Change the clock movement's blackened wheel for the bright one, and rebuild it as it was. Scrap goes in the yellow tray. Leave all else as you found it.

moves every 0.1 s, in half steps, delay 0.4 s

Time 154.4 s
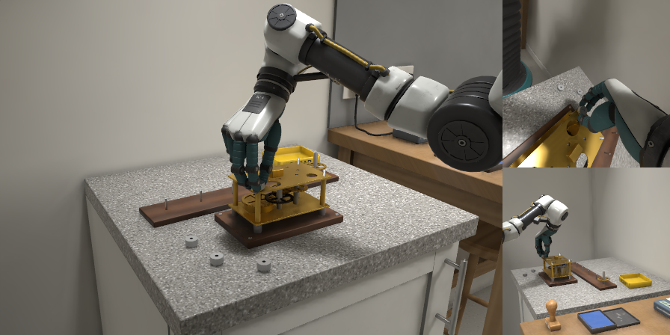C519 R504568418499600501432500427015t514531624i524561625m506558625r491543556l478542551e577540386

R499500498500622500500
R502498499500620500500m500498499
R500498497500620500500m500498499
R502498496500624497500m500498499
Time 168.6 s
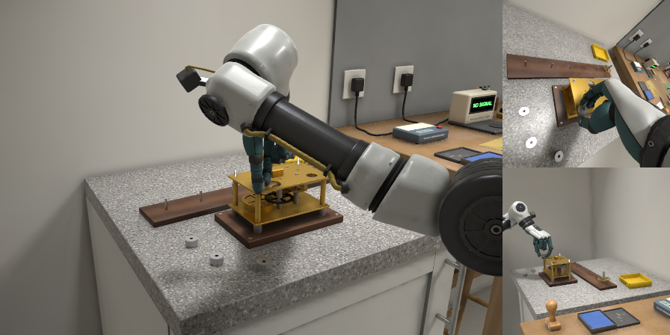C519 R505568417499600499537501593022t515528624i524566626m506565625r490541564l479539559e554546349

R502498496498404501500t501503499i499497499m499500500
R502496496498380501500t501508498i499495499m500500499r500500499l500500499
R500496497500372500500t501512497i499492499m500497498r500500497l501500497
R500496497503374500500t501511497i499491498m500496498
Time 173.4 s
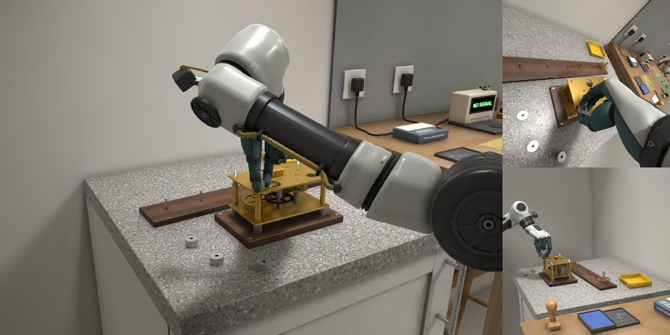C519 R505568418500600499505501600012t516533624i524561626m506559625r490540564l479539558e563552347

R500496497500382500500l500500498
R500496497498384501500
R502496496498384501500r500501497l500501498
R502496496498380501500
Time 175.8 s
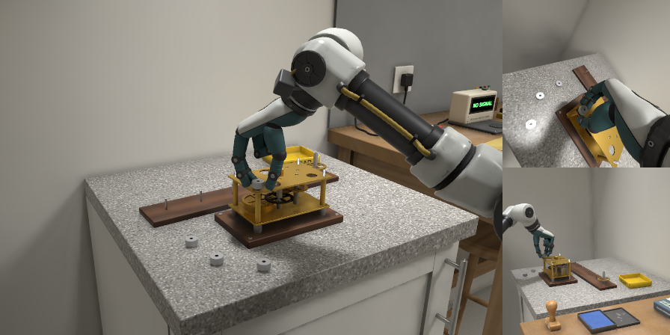C519 R505568418499600499428500569022t514528625i524566626m506565625r491540558l478540553e576555356

R499496498503628498500t500504500i500495500m500497500r500500503l500501503
R499494498503610498500t500506500i500494500m500495500
R502492499502586499500i500493500
R503494498502550499500t500506500i500499499m500495500
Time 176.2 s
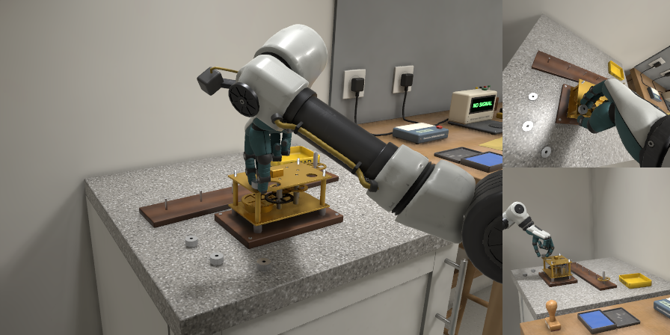C519 R505568417499600498502502600023t515528625i524565626m506565625r490540564l479538557e560550347

R503494498500524500500t501500499m500495500
Rm501495500
R502496499500500500500t501505499i499498500m501500500
Rt501511498i499496499m500499499r500501499l501500499
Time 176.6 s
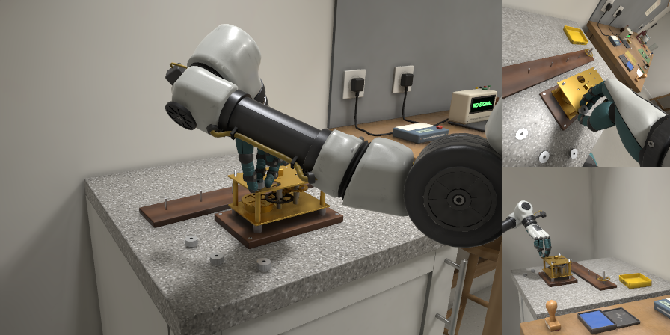C519 R504568418500600500564500577015t514532625i525561626m506561625r490540566l478539559e549542352

R499496498500490500500t501514497i499495499m499498498r500500497l501500497
R499496498500470500500m499497498
R500496497500440500500t502513496i499494498m500496498r500500497
R502496499500408500500t502513496i499493498m500495498r500500497l501500498
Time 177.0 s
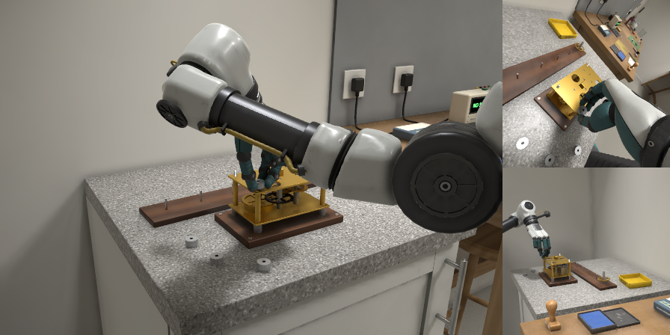C519 R505568418500600500568500573014t515531625i524561626m507558626r490540566l478539559e549542352

R502496499501386502500t502514496r500500497l501500498
R502496499501376502500t502513496i499492498r500500497l500500498
R502496499501372502500r500500497l500500498
R500496497500372500500l500500498
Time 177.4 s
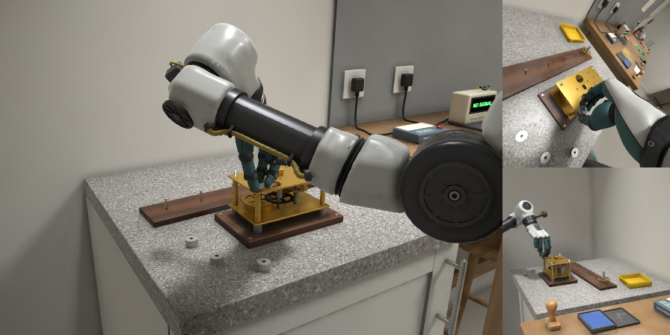C519 R504568417500600500548500588012t514534625i524562626m506558625r490540563l479539556e554547349

R500496497500372500500r500501497l500501498
R500498497500378500500
R499498496500382500500
R499496496500384500500r500501499l500501499
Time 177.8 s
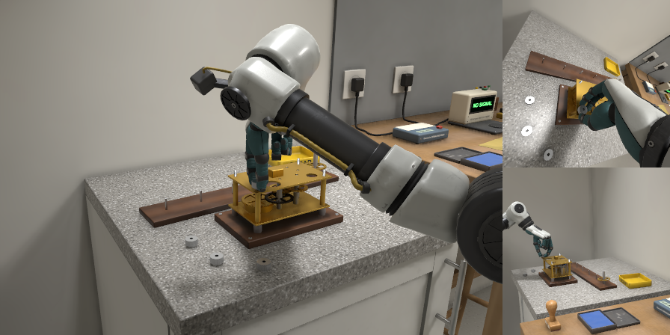C519 R505568418500600499470500595012t514534625i524562626m506558625r490540559l479539554e570554350

R499496496498384501500
R501498494497380500500
R501498494497376500500r499502499l500501499
R501498494497372500500
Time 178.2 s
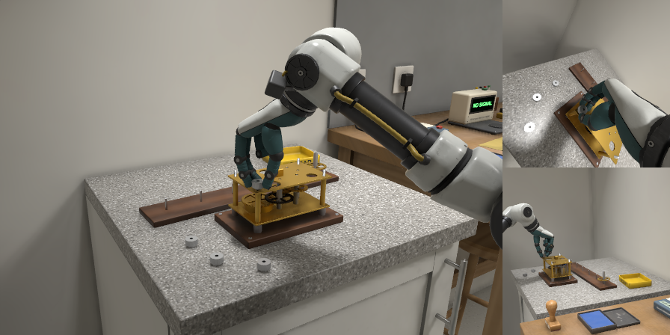C519 R505568418501600501410500545012t514534625i524562626m506558625r490541557l479540552e585553368

R501496494497374500500
R501496494497392500500
R502496493497420500500t502510497i499494498m500496498
R505496494499474498500t501504499i500498499m500499499
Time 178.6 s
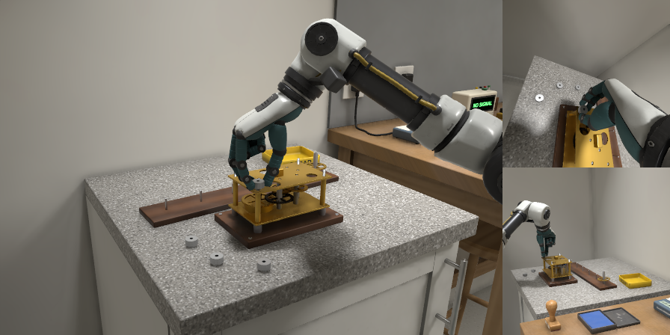C519 R504568418500600501405501468011t514534624i524561626m506559625r490542556l478542551e584543383

R505496494499524498500t500499500i500501500m500501500
R506498495500576497500t500498500i500504500m500504500
R505498496500606497500t501496500i500506500m500505500
R505498496500624500500t502496500i500504500m500506500r500499502l500499501
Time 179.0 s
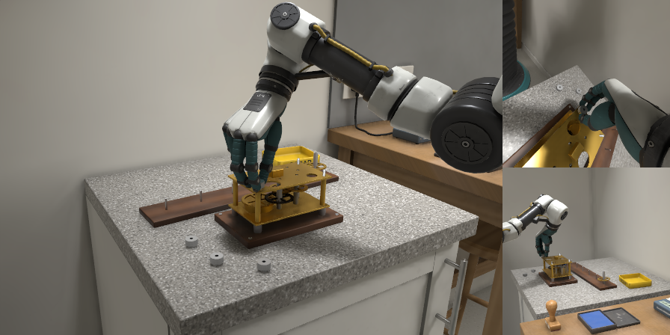C519 R504568418499600500443500418012t514533625i524561626m506558625r490543556l478542551e571536387

R502498496500630500500t501497500i499501500r500498506l501498505
R499498496500626500500t501499500r500499505l500498504
R498498497500620500500m501500500r500499503l501498506
R498498497501620502500r501498503
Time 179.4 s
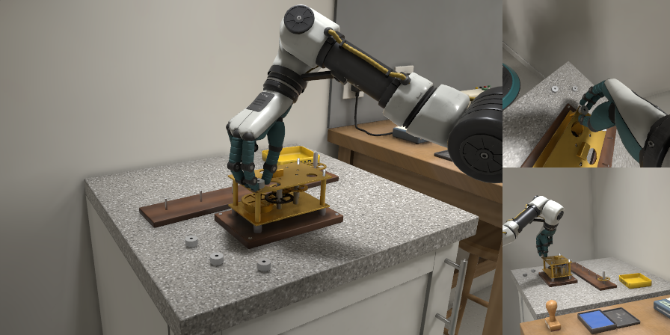C519 R505567418501600500411501454020t514530625i524566626m506564625r490543556l478542551e585544383

R499498498502618499500m500499500r501498503l501499504
R500498497502622499500r500499503
R500498497500624497500
R499498496502628499500r500501501
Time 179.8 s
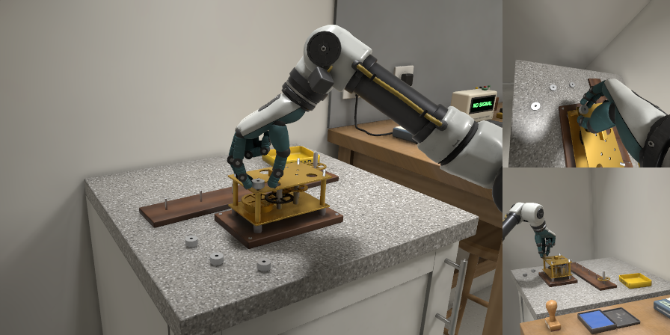C519 R505568418500600499405500532024t515528625i523566626m506566625r490541561l478539556e585553367

R499496496502630499500r500501501
R499496496502630499500r500501501
R500496497500630497500
R500496497500616497500t500506500i500494500m500495500
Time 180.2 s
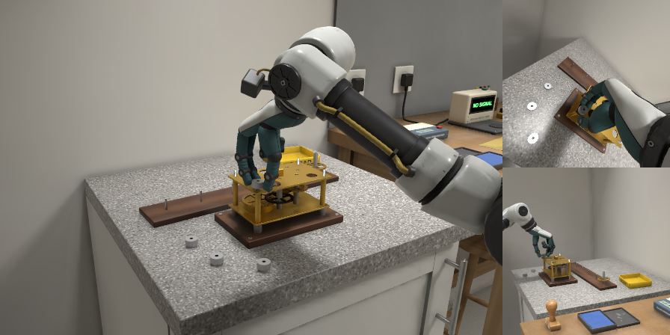C519 R505568418499600499456501590023t515528625i523566626m506565625r490539565l479539559e569554350

R500494497503594498500
R500494497t500506500i500494500m500495500
R500494497502496499500t500501500i500499500m500495500
R502496496500444500500t501501499i500500499m500495500
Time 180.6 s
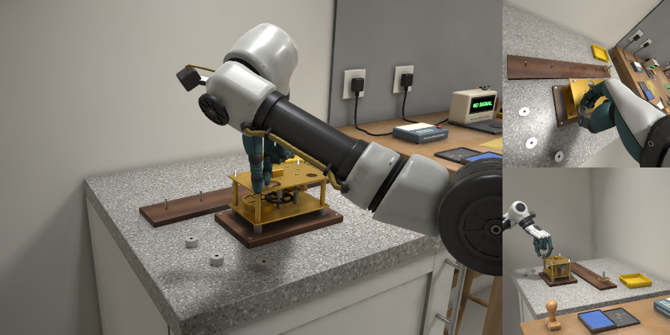C519 R504568418499600499537501593023t515528625i523565626m506565625r490540566l479539559e554546349

R502496496500402500500t501505499i500496499m500499500
R502496496500382500500t501510497i499493498m500499498r500500499l500501499
R502496499500372500500t501513497i499490498m500497498r500500497l501500497
R502496499500372500500t501513496i498490497m500495497
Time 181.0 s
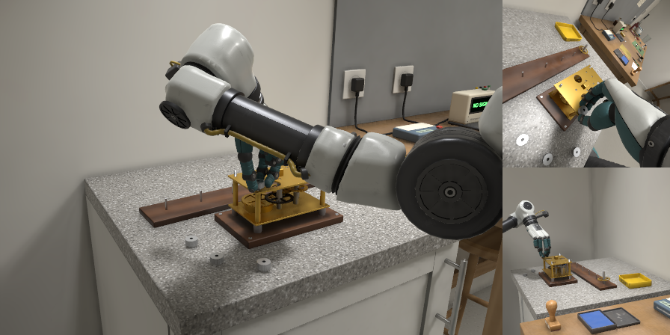C519 R504568418500600500557500582015t514531625i524562626m506559626r490540566l479539559e552545350

R502496499500372500500r500500497l501500497
R500496497501374502500r500500497l501500497
R500496497501378502500
R500496497500382500500r500500497l500500498
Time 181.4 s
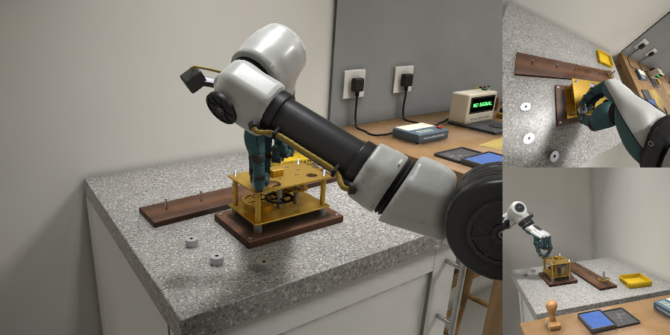C519 R505568418500600499486501599012t515534625i525561626m506559625r490540564l479539558e566553348

R499496496500384500500
R499496496497384500500r500501497l500501498
R501496494497380500500
R502496496497376500500
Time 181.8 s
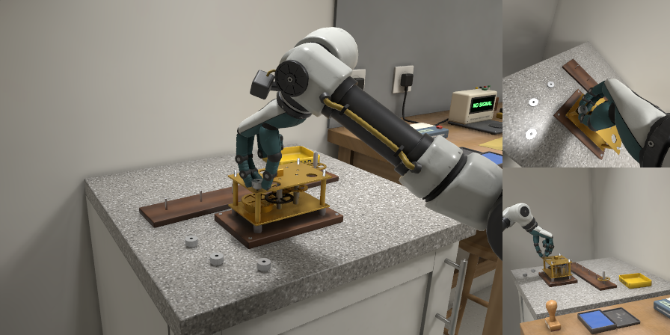C519 R505568418500600500418500557011t514534624i524561626m506558625r491540560l480539554e583554364

R502496496498374501500r499501499l500501499
R502496496498378501500
R501496494497396500500
R502494493499424498500r500501499l500501499
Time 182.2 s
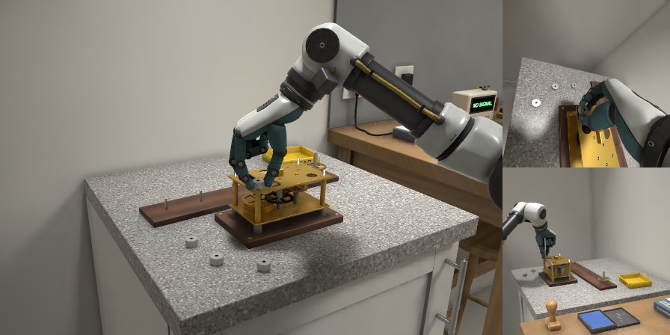C519 R504568418501600501401501484011t513534624i524561626m506559625r491541557l479540552e586545381

R504494495499458498500
hold
hold
R505496496502500499500
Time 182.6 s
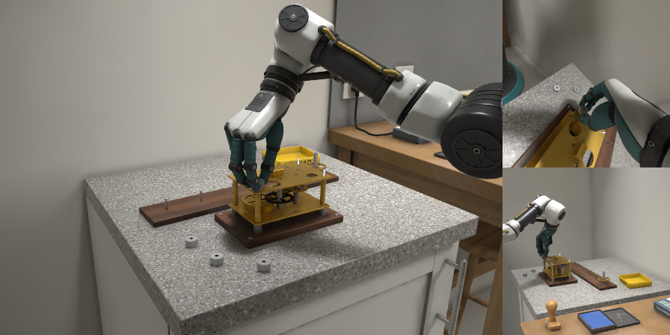C519 R504568418500600500438500422011t513533624i524560626m506558625r490541557l479541552e571536387

Rt504514496r500501500
hold
Rt505513497m500496499
R505496496499516498500t502506499i499496499m500498499
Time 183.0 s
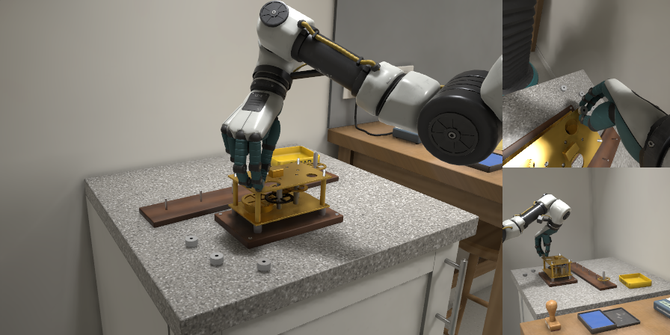C519 R504568418500600499448499414012t512533624i524560626m506558625r490542556l478542551e569535387

R505496496499538498500t499500500i500501500m500500499r500499500
R505496496500572497500t500498500i500503500m500503500
R505498496502602499500t501496500i500504500m500504500
R505498496502622499500t502495500i500505500m500505500r500499502l500499502
R503498498500628500500t502497500m500504500r500499504l500499503
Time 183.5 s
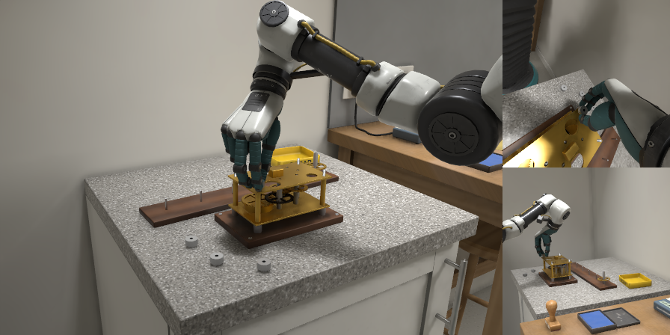C519 R504568418500600499444499417012t512532625i524560626m506559625r490543556l478542551e572536387

R500496497500628500500t502499500i500501500m500503500l501498506
R498496497501622502500r500499506l500499504
R498496497501618502500t501501500m500499500
R499498498503618500500r500500504l500500502
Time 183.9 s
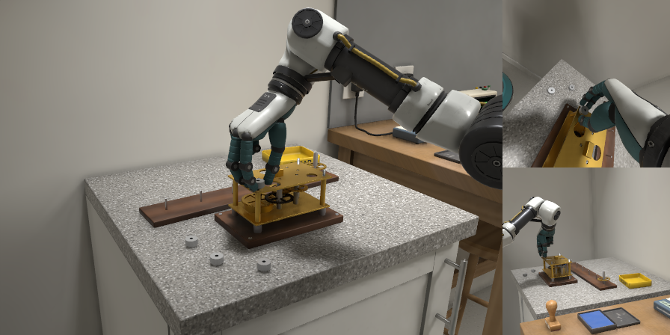C519 R505568418501600500405501468023t513528625i524565626m506565625r490541557l478541552e587546381

R502498499502620499500r500500502
R500498497500624497500r500500502
R500496497500626497500l500500502
R500496497502628499500
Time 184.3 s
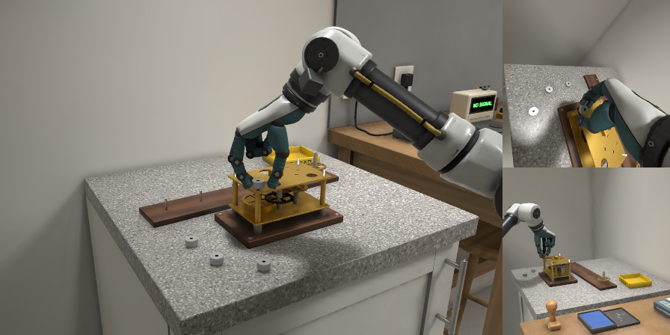C519 R505567418499600499410500544023t514528625i524565626m506566625r490540564l478540557e582554363

R499496498503630498500
R498496497502630499500
R498494497502622499500t500507500i500493500m500495500
R500494497502602499500
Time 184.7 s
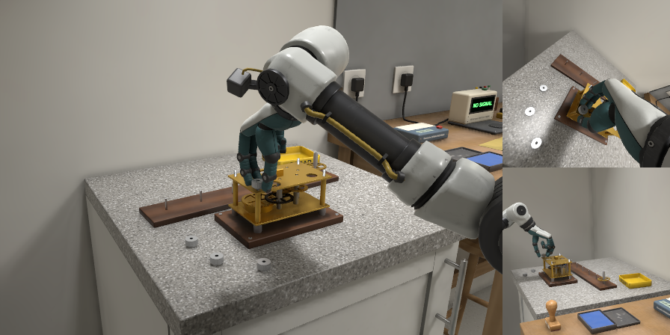C519 R505568418500600499469501595022t515528625i524565626m506565625r490540566l478539559e566553348

R502494499500564497500t500507499i500493499m500495500
R503494498500510497500t501501499i499498499m500495500
R503496498500460500500t501504499i499496499m500499500
R502496496500414500500t502509498i499494499m500498499r500500499l501500499
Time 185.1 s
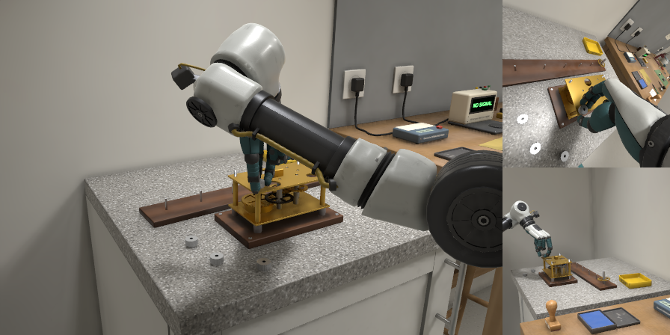C519 R504568417499600500549501587017t515531625i524562626m506563625r490540566l478540560e552544350

R502496496500388500500t501514497i499492498m500498498r500500497l501500497
R503496498500374500500t501515496i498491497m500496498
R502496499501372502500i498490497r500500497
R502496499501372502500t500512496r500500497l500500498
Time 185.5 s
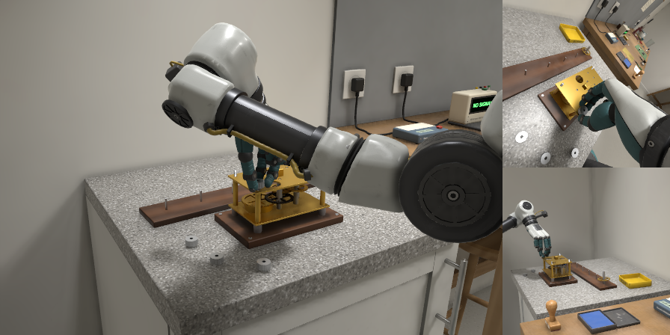C519 R504568418500600499549501587014t515532625i524561626m506559626r490540566l478540559e554546349

R502496499501374502500l501500498
R502496499501376502500r500500497l501501498
R500496497501382502500t502512496r499500497l500501498
R500496497498382501500
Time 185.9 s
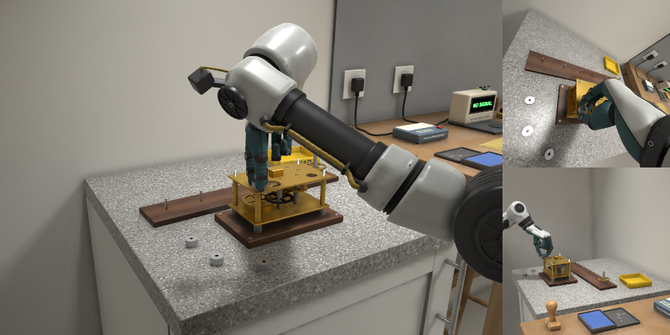C519 R505568418500600499471501596011t514534625i525561627m506560625r491540562l479540557e569554350

R500496497498384501500m500495498r500501498l500500498
R500496497497380500500
R500496497497378500500r500501498l500501498
R500496497497374500500
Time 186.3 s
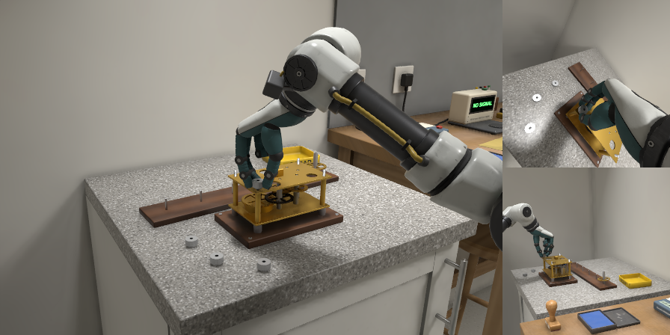C519 R505568418500600501411500546011t513534624i525560627m506560625r490540559l479541554e585553367

R500496497498374501500
R499496496498390501500t504512497i497491497r500502499
R501494494498414501500
R502492496498448501500
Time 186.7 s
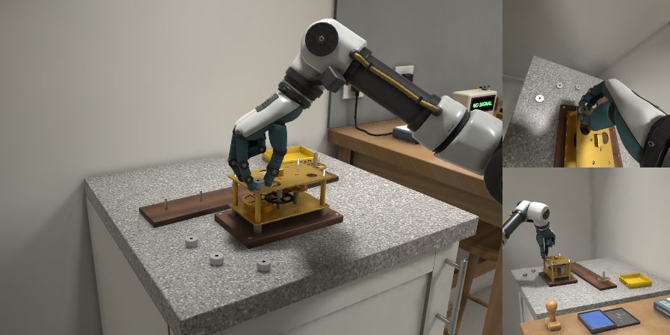C519 R505568418501600501405501470011t513534624i525560626m506560625r490541557l478541552e584544383

R502488496t503512497i498492497m500497498r499501500
R503482498t503513496m500497498
R503478498502500499500t504514496
R503482498t503510497i498493498m500498500
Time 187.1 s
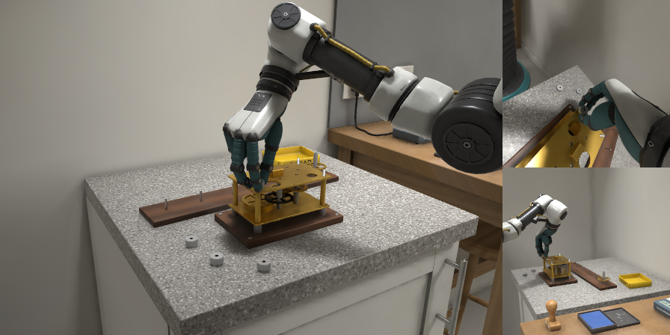C519 R504568418500600500444500417012t513533625i524559626m506559625r490543556l478542551e570535387

hold
Rm500498499
R499496498
hold
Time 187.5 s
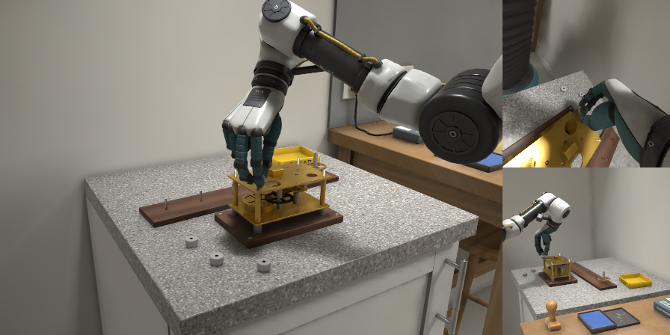C519 R505565418500600500448500414012t514533625i524560626m506559624r490543556l478542551e569534387

R499492496500504500500
R497484492500516500500
R490480490500528500500
R479484485500536500500
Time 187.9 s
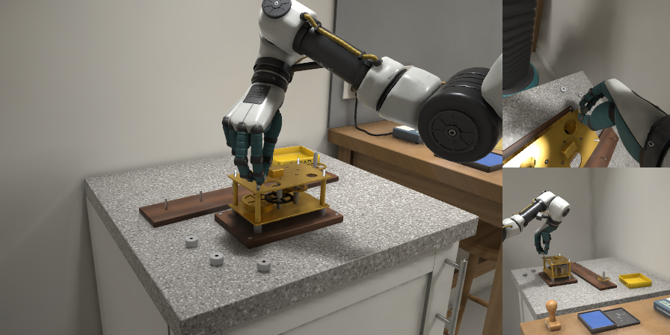C519 R504565418500600500448500414012t515533625i524561627m506559625r490543556l478542551e569534387

R470490483500540500500t501509497i499491497
R465496479500542500500
R463496477500544500500
R463496477501544502500
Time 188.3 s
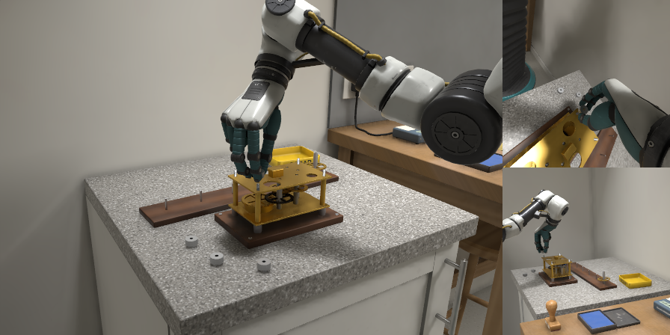C519 R503562417500600500439500421012t515533625i524561627m506560625r490543556l478542551e571536387

R465496479501544502500
R465496479501542502500
R465498479500542500500
R465496479500542500500t502510497
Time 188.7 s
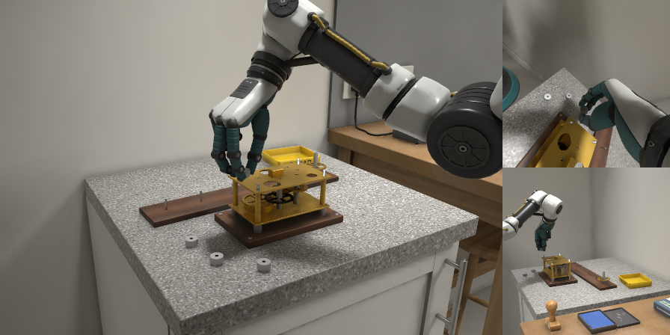C519 R496562414501600499419500441012t514533624i525560626m506559625r490543556l478542551e570540381

R463496477500542500500t502511497
R463498477501542502500m500497499
R465500479503542500500
R465504479502544499500
